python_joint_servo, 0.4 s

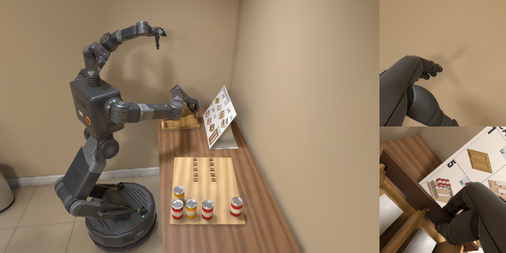R joints 76 13 -83 66 31 -80 77, 652 -100 883, 8 -12 -99, 93 -36 12, 0, tips 14 41 123, 16 56 125, 4 54 125, -12 51 121, -27 51 109. L joints 129 18 -83 83 54 -105 73, 546 111 1367, 45 21 -87, -79 -36 -50, 96, tips 15 12 123, 21 -106 124, 4 -106 125, -13 -107 122, -28 -104 102. Torso joints 295. Base. Camera -477 -1281 1843, 56 61 -56, 74 -68 1
right.servo_j([1.331, 0.229, -1.441, 1.144, 0.534, -1.395, 1.344])
right.gripper.move(0.000)
right.move_thumb(0.014, 0.041, 0.123)
right.move_index(0.016, 0.056, 0.125)
right.move_middle(0.004, 0.054, 0.125)
right.move_ring(-0.012, 0.051, 0.121)
right.move_little(-0.027, 0.051, 0.109)
left.servo_j([2.256, 0.320, -1.451, 1.444, 0.942, -1.832, 1.282])
left.gripper.move(0.096)
left.move_thumb(0.015, 0.012, 0.123)
left.move_index(0.021, -0.106, 0.124)
left.move_middle(0.004, -0.106, 0.125)
left.move_ring(-0.013, -0.107, 0.122)
left.move_little(-0.028, -0.104, 0.102)
torso.move(0.295)
base.move(0.000, 0.000, 0.000)

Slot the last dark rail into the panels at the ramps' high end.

right.servo_j([1.319, 0.233, -1.442, 1.144, 0.539, -1.376, 1.338])
right.move_thumb(0.012, 0.070, 0.108)
right.move_index(0.020, 0.035, 0.116)
right.move_middle(0.005, 0.046, 0.121)
right.move_ring(-0.012, 0.047, 0.119)
right.move_little(-0.027, 0.050, 0.109)
left.servo_j([2.256, 0.319, -1.451, 1.440, 0.942, -1.830, 1.280])
